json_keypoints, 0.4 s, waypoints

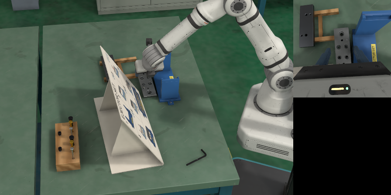R 599 82 908, 31 -48 -82, -84 -54 0, 68. Base. Camera 45 1618 2195, 25 -71 -66, -94 -35 1
{"arm": {"points": [561.6, 140.1, 1006.5, 636.1, 105.9, 908.3, 561.8, 58.5, 908.0]}, "base": [0.0, 0.0, 0.000]}

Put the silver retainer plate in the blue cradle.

{"arm": {"points": [567.5, 130.2, 972.1, 636.0, 105.7, 866.9, 561.6, 58.5, 866.4]}}
